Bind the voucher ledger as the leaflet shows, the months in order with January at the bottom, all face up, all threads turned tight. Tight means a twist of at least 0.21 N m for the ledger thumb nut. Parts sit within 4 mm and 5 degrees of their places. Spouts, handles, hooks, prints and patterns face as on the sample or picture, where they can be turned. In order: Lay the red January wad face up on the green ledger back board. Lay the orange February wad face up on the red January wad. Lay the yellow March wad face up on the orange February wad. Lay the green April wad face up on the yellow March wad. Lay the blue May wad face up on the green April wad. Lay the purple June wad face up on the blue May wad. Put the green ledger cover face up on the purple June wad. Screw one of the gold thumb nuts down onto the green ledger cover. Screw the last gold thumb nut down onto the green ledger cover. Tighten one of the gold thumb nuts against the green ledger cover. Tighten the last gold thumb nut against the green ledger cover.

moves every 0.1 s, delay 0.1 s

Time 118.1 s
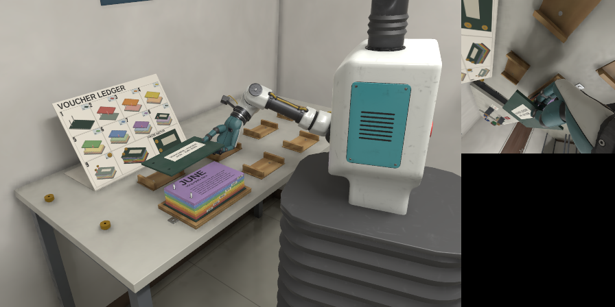C527 R480629524431496428491600503000t516537624i522552624m505551624r488548620l473550609e592618524

R527496476504500500500
R522501480
R516506485501499500500
R512508489
R508507492
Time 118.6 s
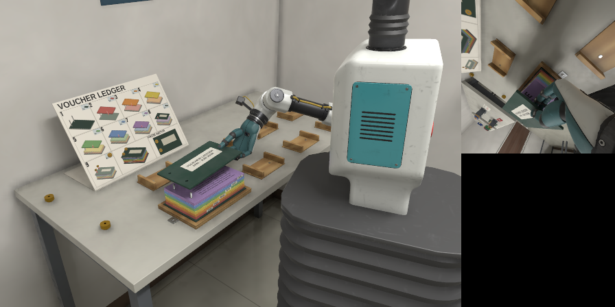C527 R491631513431500427492599508000t516537624i522552624m505551624r488548620l473550609e607612525

R504504495
hold
Rt503543474
hold
hold
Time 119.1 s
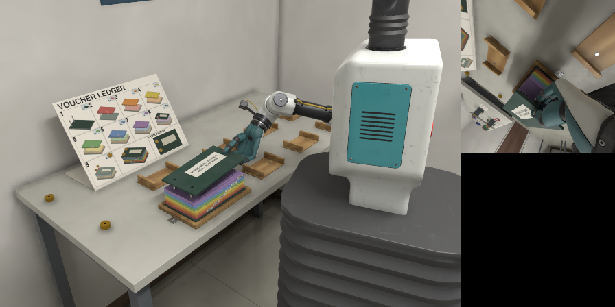C527 R493632512432500427492599508000t516537624i522552624m505551624r488549620l473550609e608612525

hold
hold
R499499499
hold
hold
hold
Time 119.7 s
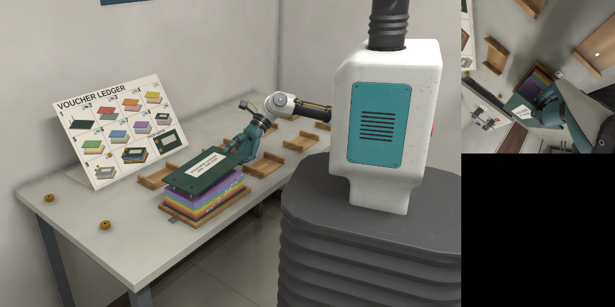C527 R493633512432500427492599508000t516537624i522552624m505551624r488549620l473550609e608613525

R499501498501502500500
R499503498503503500500
hold
R499501498502500500500
R499500499502500499500
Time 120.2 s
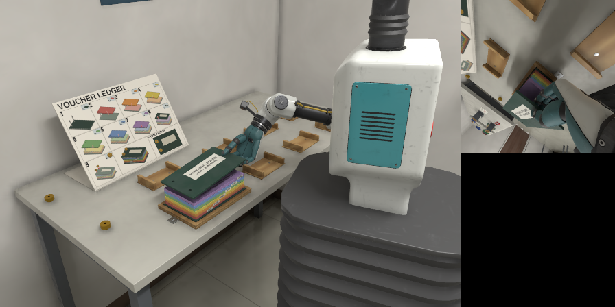C527 R493634512430503429492599512000t516537624i522552624m505551624r488549620l473550609e608615523

R499499499502500499500
R499499498501500499500
R499500498501500499500t502543474m500497499
R499500498502500498500
hold
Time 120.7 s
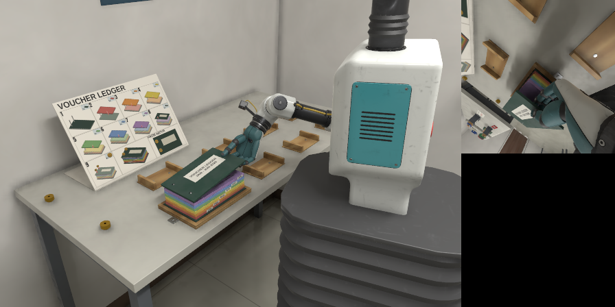C527 R492635512430508429495599515000t515537624i522552624m505551624r487549620l473550609e606617521

R499499498
hold
hold
hold
R498496497504500494500t500524490i498489496m500498500r501498500
R497493496508499487500t501500500i500499500m500499500r500499500
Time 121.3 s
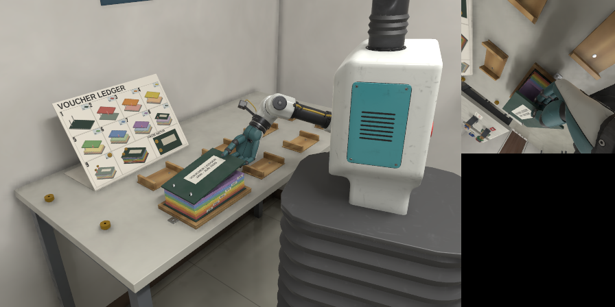C527 R492635512430509429497599516000t515537624i522552625m505552624r487549620l473550609e604619520

R497495497511499482500t500498500i500502500m500502500r500502500l500502500
R499501498511500480500t500496500i501504500m500504500r499505500l500505500
R501504501511500481500t500495499i500508500m500509500r500507500l500513500
R503504504510500484500t499496499i500508500m500508500r500513501l499513501
R506504506506500490500t500498500m500506501r500507500l500510500
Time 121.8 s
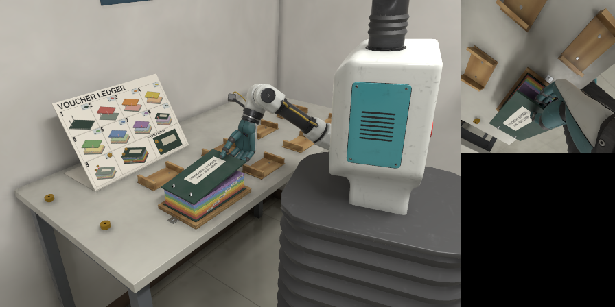C527 R492636512439542433526591533012t515531624i522558625m505558624r487556621l473559609e582630508

R507505507r501507500
R507506506t500501501m499501501r500501500
R505506504t500501500l500499500
R503506503i499499501
R503505503r500499500
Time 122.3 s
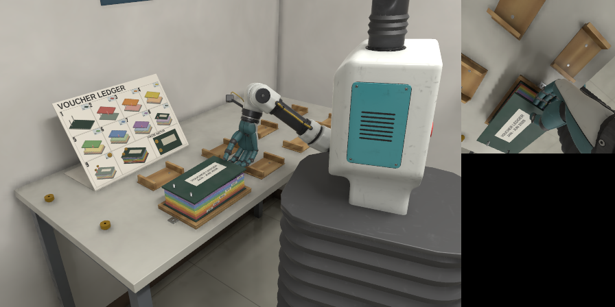C527 R496641516442548435532588536016t515531624i521563625m504563626r487563621l473565609e584629510

R505502505
R508498508
R507489507
R504480505501499500500
R495472507504495504500
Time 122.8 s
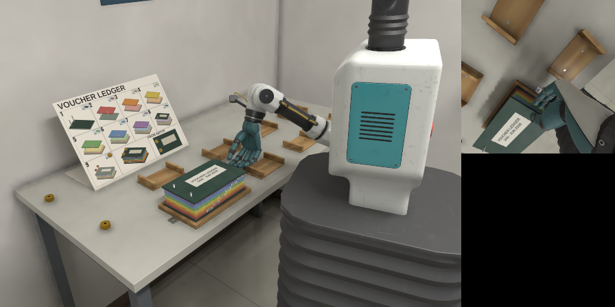C527 R498639519442548435532588536016t515531624i521562626m504562626r487563621l473565609e590623517

R484471511509491510500
R471480514515485516500
R461492514519481519500
R456497513522479519500
R456498511525478517500
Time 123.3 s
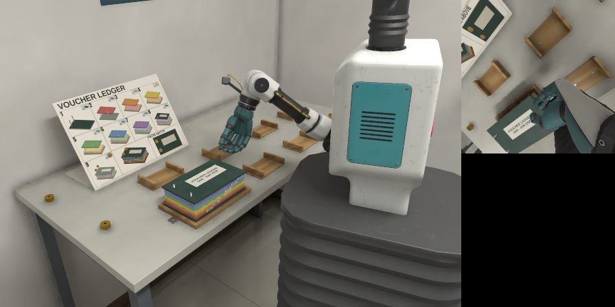C527 R486630526446551433501580560016t515531624i521562626m504562626r487563621l473565609e575626513

R459498509527477513500
R460498506528476510500
R461497503528475506500
R463497501528475503500
R465496498528475501500
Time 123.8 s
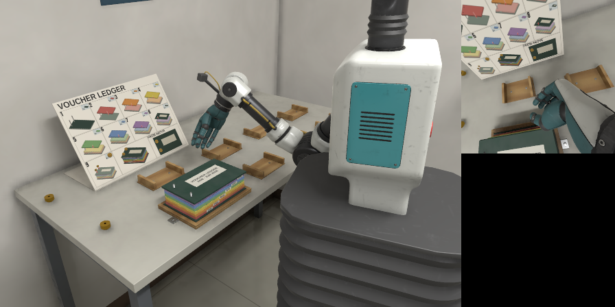C527 R464630532467576444453538580016t515531624i521562626m504562626r487563621l473565609e550626499

R467497496528475499500
R468497494527475497500
R469497493527475496500
R471498493527475495500
R473498492526475495500
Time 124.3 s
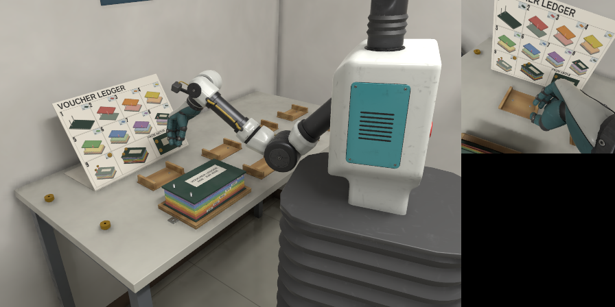C527 R448630531492597477421508561016t515531624i521562626m504562626r487563621l473565609e531618488

R477498492522478496500
R483498494517484497500
R491498496509491498500
hold
hold
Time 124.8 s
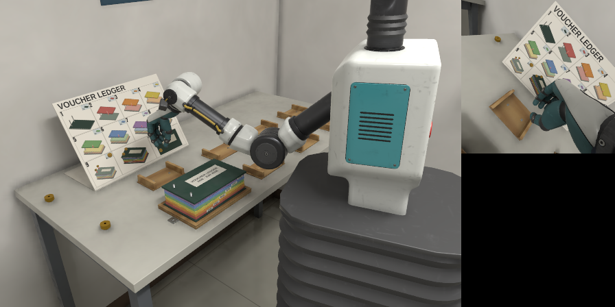C527 R441630530501600500409501541016t515531624i521562626m504562626r487563621l473565609e524613483

hold
hold
R501499499
R502498499
R502498499
hold
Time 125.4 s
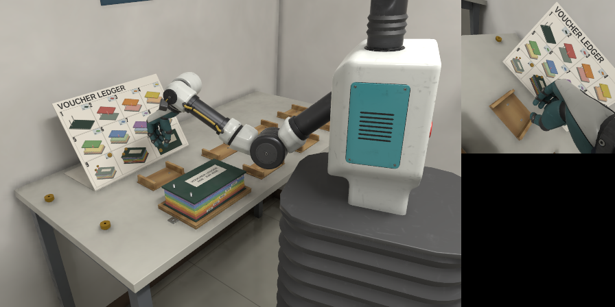C527 R441630530501600500409501541016t515531624i521562626m504562626r487563621l473565609e525613483

hold
Rt500499500i501503500
Rt499490502i501513502m500507501r501495498l500499500
Rt499475502i502528502m501521502r502482484l503488494
Rt500464500i502537499m502534501r503475463l507475477
Rt501467497i502528497m503535499r502484457l506477462
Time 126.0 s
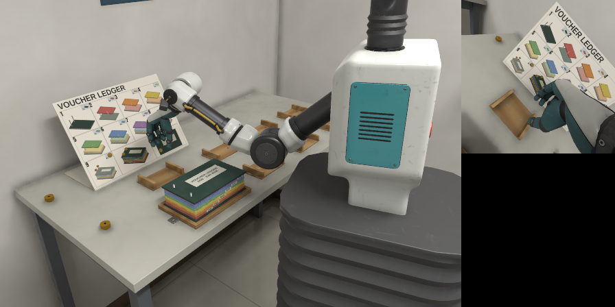C527 R441630530501600500409501541062t514509627i523589628m504582628r489544604l476551601e525613483

Rt501479496i501517496m502524497r501496463l502489461
Rl500499476
Rm500504499r500502494l500501488
Rr500500498
Rr500500499l500500498
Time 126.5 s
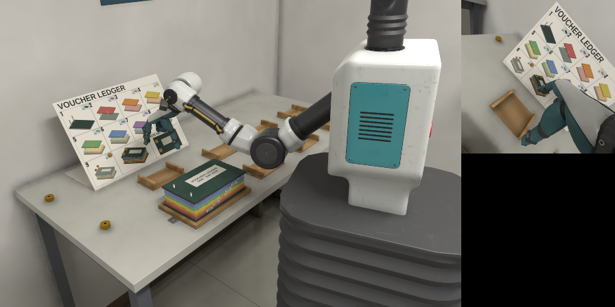C527 R441630530501600500409501541096t515488623i523603625m506606625r490540567l479539560e525613483

Rl500500499
B499502503
B495510514
B489521530
B483531545
B479538555
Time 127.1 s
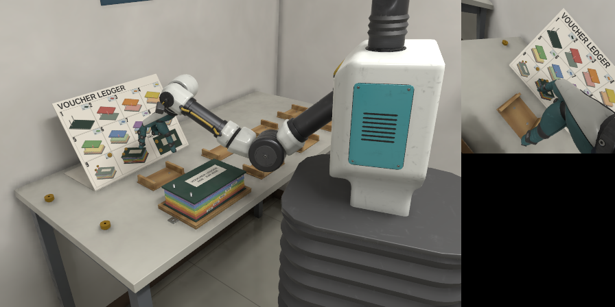C527 R435631517501600499406501535096t515488623i523603625m506607625r490540567l479539560e521613469

B476541560
B477540559
B479537555
B483529544
B489520530
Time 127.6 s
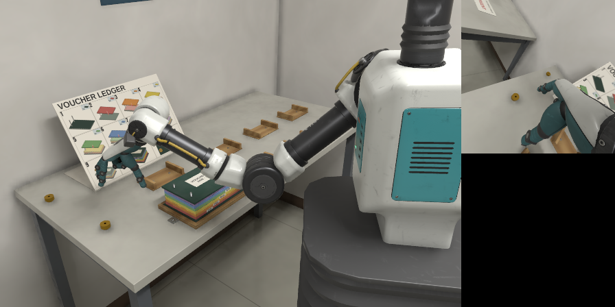C527 R423630460501600501401501515096t515488623i524603625m506607625r490540567l479539560e516613436

B495509513
hold
hold
hold
hold
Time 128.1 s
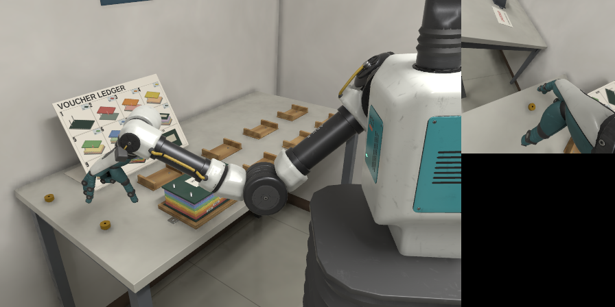C527 R422631452501600500401501511096t515488623i524604625m506607625r490540567l479539560e516613432

hold
hold
hold
hold
hold
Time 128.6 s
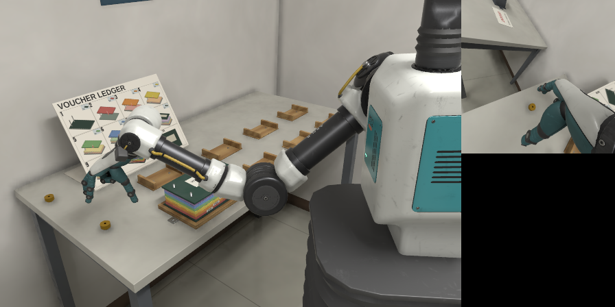C527 R422630451501600500401501511096t515488623i524604625m506607625r490540567l479539560e516613432

hold
hold
hold
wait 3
R498509501t500504501i500498500m500497500
R495520504t500518502i500488501m500488500
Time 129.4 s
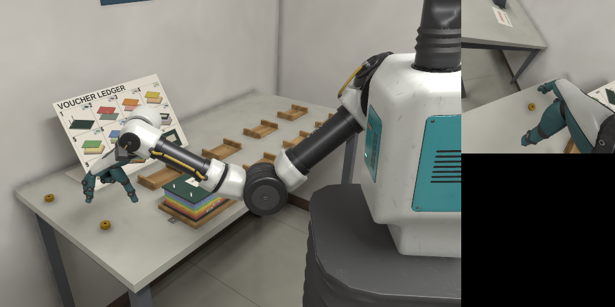C527 R422630452500600500401500511096t515488623i524604625m506606625r490540567l479539560e517613432

R489529510i500489500m500488500
R483530514500500501500t500514500m500488500
R480527516t500511500i500493499m500488500
R482521514t500512500i500489500m500488500
R486514511t500508500i500488500m500488500
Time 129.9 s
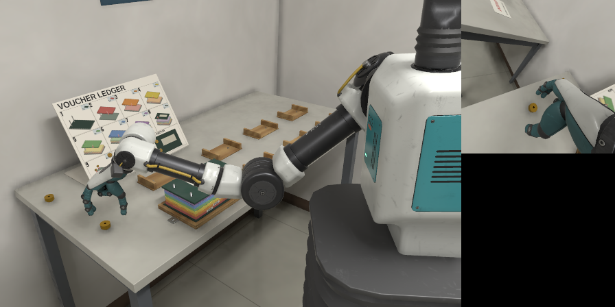C527 R415645458501600500401501511064t515509624i523589625m506588625r490540567l479539560e514611439

R490510508i500490500m500495500
R494505504t500502500i500495500m500495500
Rt500503500i500498500r500500499
Rt501517497i500492499m500490498r500500498l500500498
Rt500506499i500496499m500497499r500500499l500500499
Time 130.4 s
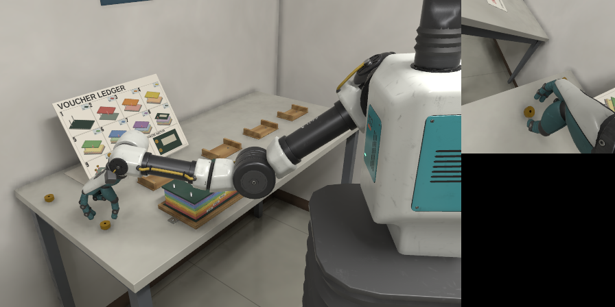C527 R411650462500600500401500511045t515517625i523577625m506578625r490540566l479539560e512608440

R501498499t499497500i500501500m500501500l501500500
Rm500503501r500500501
Rm500502501l500500501
R501503499
R502512499500499500500
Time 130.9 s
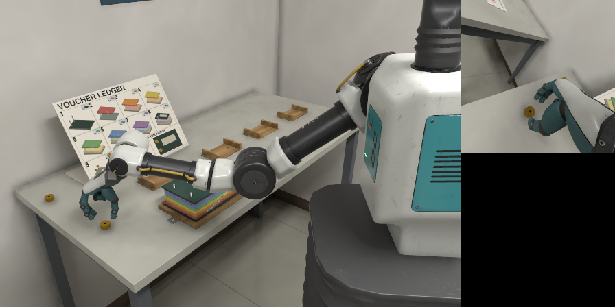C527 R410650462500600500401500511044t515518624i523576625m506577625r490540566l479539560e512608440

R502517499
R501517500
R501511499
R501504499
hold
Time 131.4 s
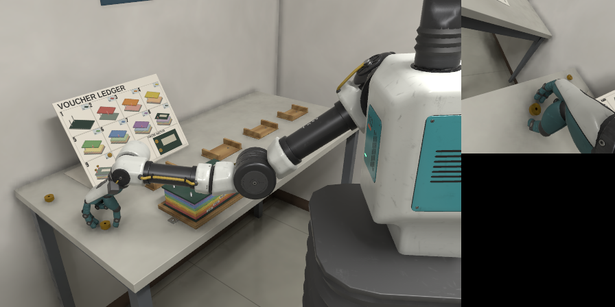C527 R411658462500600500401500510044t515518624i523576625m506577625r490540566l478539560e512608441

hold
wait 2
Rt500512500i500488500m500488500
hold
Rt500512500i500488500m500488500
Rt501501500i500499500m500499500
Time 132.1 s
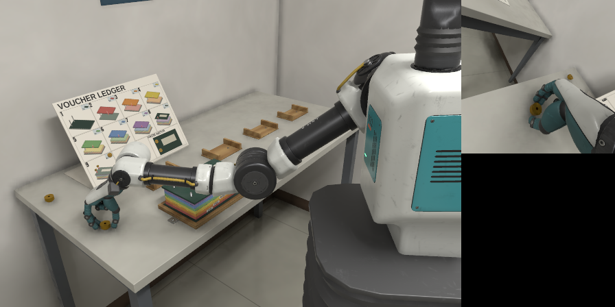C527 R411658462500600500401500510023t515527624i524566626m506566626r490540566l478539560e512608441

Rt501506498i500498499m500498498r500501498l501500499
Rt501513496i499495498m500495497r500500497l501500497
Rt501515495i499492497m500493497
Rt501513496r500500497l501500497
R501492499t501514496i499491498m500492498r500500497l501500497
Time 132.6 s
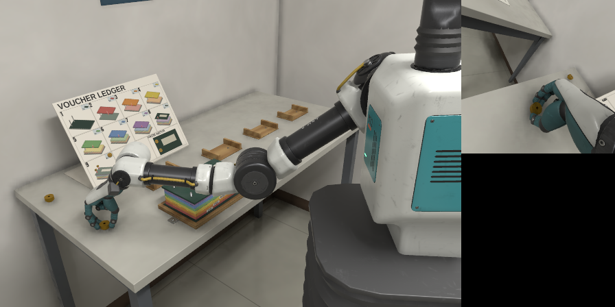C527 R411658462500600500401500510020t515530623i524565625m506565625r490540563l479539557e512608441

R501484499
R504475496r500500497l500500498
R509468492
R517465487r499500497l500500498
R525466483500499500500
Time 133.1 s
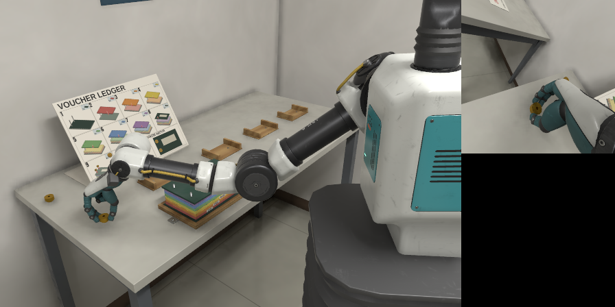C527 R413648460500600500401500510020t515529624i524564625m507565625r491540559l479539554e514611439

R529470489500492500500
R528474506500481500500r500501499l500501499
R524480524500473500500
R519487534500469499500
R516492538500468499500r500502499l500501499
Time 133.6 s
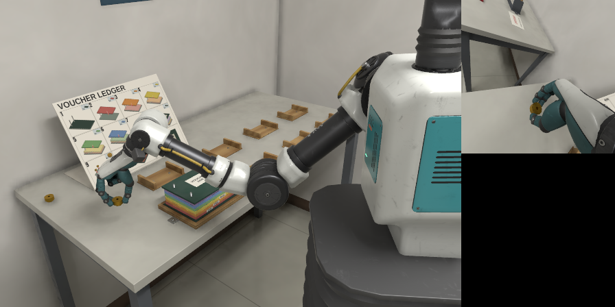C527 R426635462499600500402499483020t515529624i524564625m507565625r490540557l479540552e520616449

R514492538500468500500
R514492537500468500500
R514491537500468500500
R514492538499469500500r499501499l500501500
R514492538499469500500
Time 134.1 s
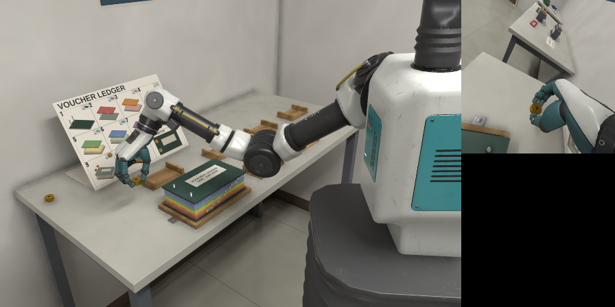C527 R434632482500600501427500431020t515529624i524564625m507565625r490542556l478541551e518604472

R512493533500473500500
R510493525500478500500
R507495515500486500500
R504496505501494500500
R503498500501498500500
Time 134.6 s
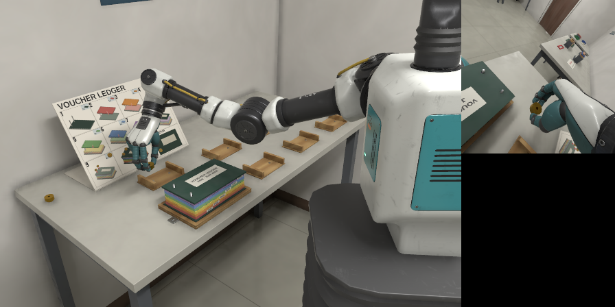C527 R438630495500600499458499409020t515529624i524564625m507565625r489543556l478542551e512589478

hold
hold
B499501500
B493506500
B482514499
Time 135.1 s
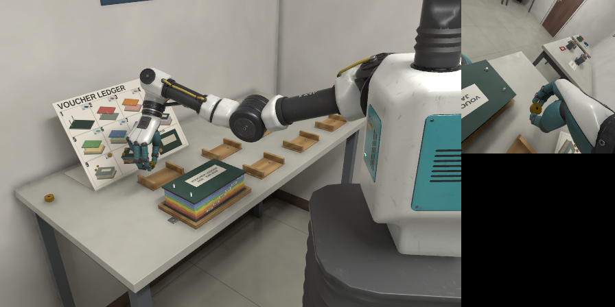C527 R439630495500600500459500409020t515529624i524564625m507565625r489543556l478542551e513589476

B473521498
B472522498
B479516499
hold
hold
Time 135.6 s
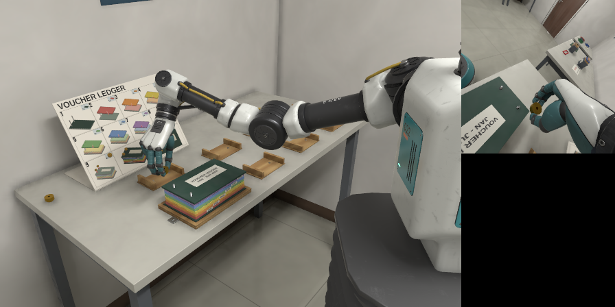C527 R452628484499600501459500409020t515529624i524564625m507565625r489543556l478542551e524589467

hold
hold
hold
hold
hold
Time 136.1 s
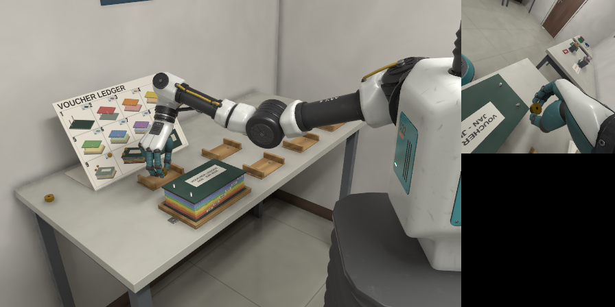C527 R450630486500600500459500409020t515529624i524564625m507565625r489543556l478542551e524590467

hold
hold
hold
R506501497500492500500
R512504494500484500500
